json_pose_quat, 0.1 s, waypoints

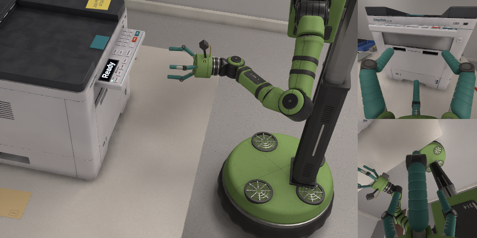R 409 55 1237, 0 0 -100, 0 -100 0, 102. L 511 338 1069, 97 23 5, 18 -85 49, 100. Camera 242 1684 2195, 11 -69 -71, -98 -20 4
{"right": {"position": [0.409, 0.055, 1.237], "rotation": [0.000, -1.000, 0.000, 0.000], "gripper": 0.102}, "left": {"position": [0.511, 0.338, 1.069], "rotation": [0.103, 0.642, 0.253, 0.717], "gripper": 0.100}}

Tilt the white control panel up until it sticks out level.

{"right": {"position": [0.410, 0.055, 1.238]}, "left": {"position": [0.496, 0.338, 1.063], "rotation": [0.100, 0.649, 0.260, 0.708]}}
